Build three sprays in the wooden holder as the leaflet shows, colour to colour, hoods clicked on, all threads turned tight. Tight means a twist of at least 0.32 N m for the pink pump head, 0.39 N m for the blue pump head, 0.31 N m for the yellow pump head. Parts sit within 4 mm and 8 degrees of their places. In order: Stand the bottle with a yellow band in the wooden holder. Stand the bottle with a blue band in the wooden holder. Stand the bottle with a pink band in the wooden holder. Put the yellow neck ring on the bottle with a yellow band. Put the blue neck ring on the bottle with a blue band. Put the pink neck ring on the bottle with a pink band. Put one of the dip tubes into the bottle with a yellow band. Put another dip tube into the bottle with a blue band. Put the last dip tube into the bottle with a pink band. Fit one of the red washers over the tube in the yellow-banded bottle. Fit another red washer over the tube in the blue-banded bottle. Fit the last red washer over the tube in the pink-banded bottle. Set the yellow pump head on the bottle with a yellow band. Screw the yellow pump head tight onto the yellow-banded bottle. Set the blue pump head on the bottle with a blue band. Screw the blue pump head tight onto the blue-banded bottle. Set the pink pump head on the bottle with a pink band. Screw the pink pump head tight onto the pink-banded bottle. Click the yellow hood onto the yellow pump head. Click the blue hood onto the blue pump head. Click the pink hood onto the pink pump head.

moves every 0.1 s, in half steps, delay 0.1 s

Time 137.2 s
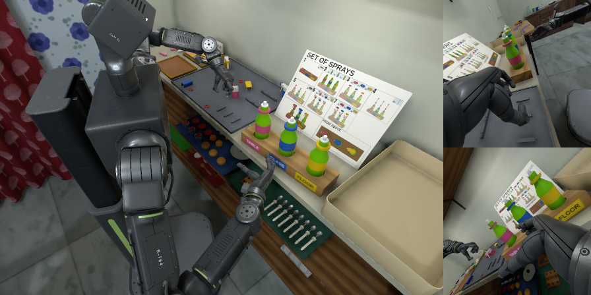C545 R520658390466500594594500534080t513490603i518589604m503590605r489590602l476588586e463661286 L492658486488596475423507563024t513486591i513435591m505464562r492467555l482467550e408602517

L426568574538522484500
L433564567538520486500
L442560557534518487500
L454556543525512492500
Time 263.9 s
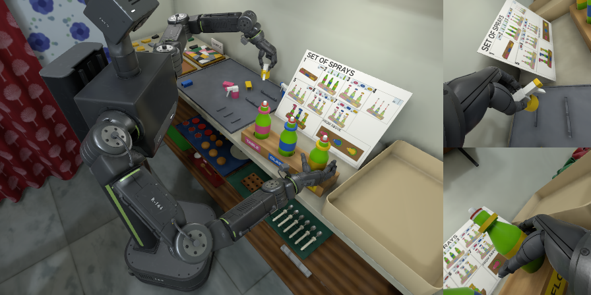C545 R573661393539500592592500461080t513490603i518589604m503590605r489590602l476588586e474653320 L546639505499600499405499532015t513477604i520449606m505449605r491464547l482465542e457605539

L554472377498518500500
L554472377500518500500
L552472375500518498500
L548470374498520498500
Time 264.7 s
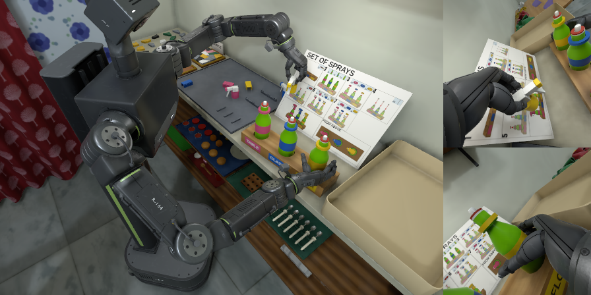C545 R573661393539500592592500461080t513490603i518589604m503590605r489590602l476588586e474653320 L565629461498600498415499552015t513477604i520449606m505449605r491464547l482465542e495603523

L525470367500518498500
L518472366500518500500
L516472364498518500500e571478409
L512472365498518500500
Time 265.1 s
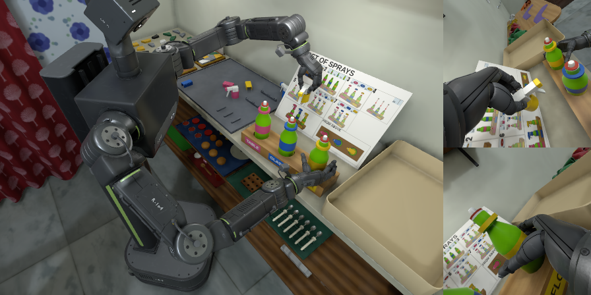C545 R573661393539500592592500461080t513490603i518589604m503590605r489590602l476588586e474653320 L570625438497600498421499562015t513477604i520449606m505449605r491464547l482465542e510600508

L508470365498518498500
L506470364498518498500
L506472366498520498500
L505482372500520498500
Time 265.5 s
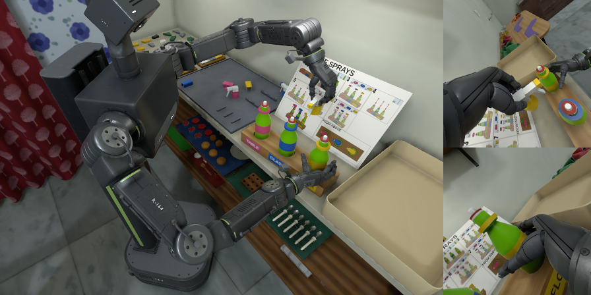C545 R573661393539500592592500461080t513490603i518589604m503590605r489590602l476588586e474652320 L572620414497600498429499570015t513477604i520449606m505449605r491464547l482465542e519597489

L505492384500518498500
L503510413500512498500e517498425
L502524445e511506452
L500524476t502476491m500511495e505508479
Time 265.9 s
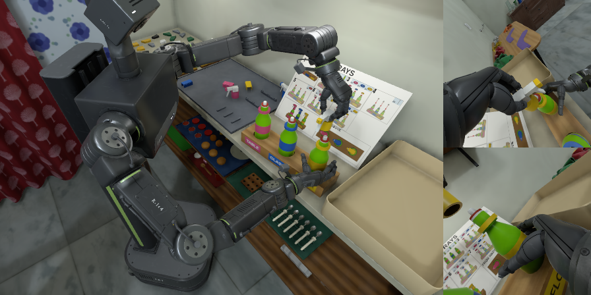C545 R573661392539500592592500461080t513490603i518589604m503590605r489590602l476588586e474653320 L573619394497600499436499577015t513477604i520449606m505449605r491464547l482465542e523596475

hold
hold
L498500500
hold
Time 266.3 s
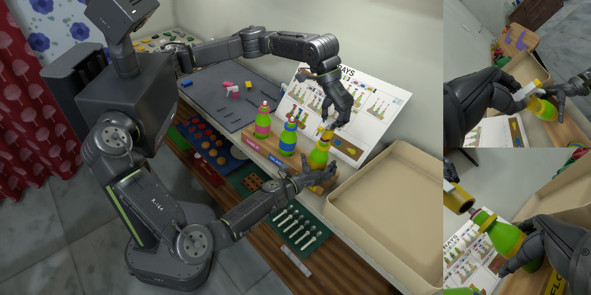C545 R573661392539500592592500461080t513490603i518589604m503590605r489590602l476588586e474653320 L573622392497600498436500577015t513477604i520449606m505449605r491464547l482465542e523597474

hold
L500500502
L500504502
L500512502500500502500
L498518502
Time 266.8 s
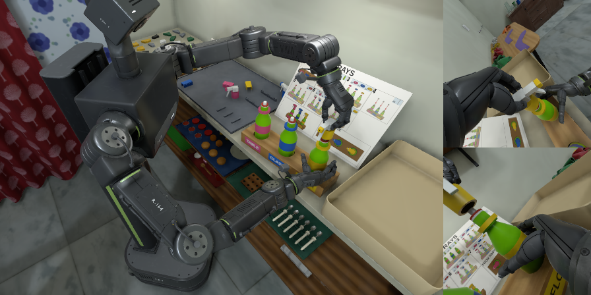C545 R573661392539500592592500461080t513490603i518589604m503590605r489590602l476588586e474653320 L574623392497600498436499577015t513477604i520449606m505449605r491464547l482465542e523597474

L498526500
L498530500
L496530501
L496526501
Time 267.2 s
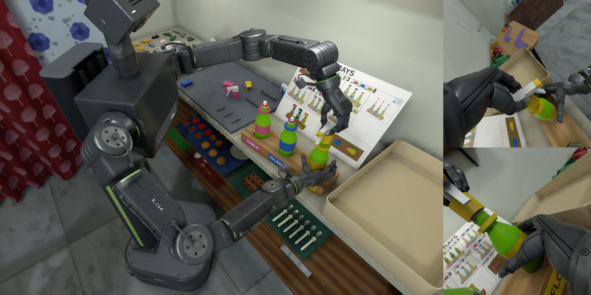C545 R573661392539500592592500461080t513490603i518589604m503590605r489590602l476588586e474653320 L574628392496600498436499577015t513477604i520449606m505449605r491464547l482465542e524600475

L496518501
hold
hold
hold
